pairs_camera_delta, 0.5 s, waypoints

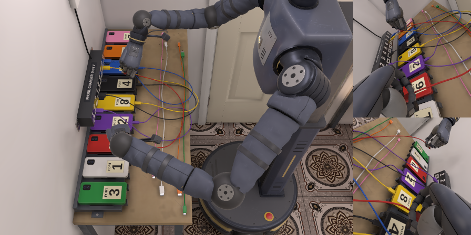R -179 -171 1373, -26 52 81, -16 81 -57, 0, tips 17 41 107, 19 53 108, 6 46 62, -10 43 55, -22 42 51. L -179 97 1180, -11 55 83, 21 82 -52, 0, tips 19 -41 106, 19 -53 107, 7 -45 63, -10 -43 56, -22 -42 51. Base. Camera 1144, 0 -58 -82

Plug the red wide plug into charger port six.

R: position x=-60 y=+32 z=-15 rotation rx=-0.2 ry=-5.4 rz=-6.4 thumb thumb_x=+4 thumb_y=+22 thumb_z=-16 index index_x=+5 index_y=-20 index_z=-15 middle middle_x=+0 middle_y=+0 middle_z=+0 ring ring_x=+0 ring_y=+0 ring_z=+0 little little_x=+0 little_y=+0 little_z=+0 | L: position x=-51 y=-19 z=+17 rotation rx=+0.1 ry=+5.9 rz=+9.2 thumb thumb_x=+3 thumb_y=-21 thumb_z=-15 index index_x=+5 index_y=+20 index_z=-15 middle middle_x=+0 middle_y=+0 middle_z=+0 ring ring_x=+0 ring_y=+1 ring_z=+0 little little_x=+1 little_y=+1 little_z=+0
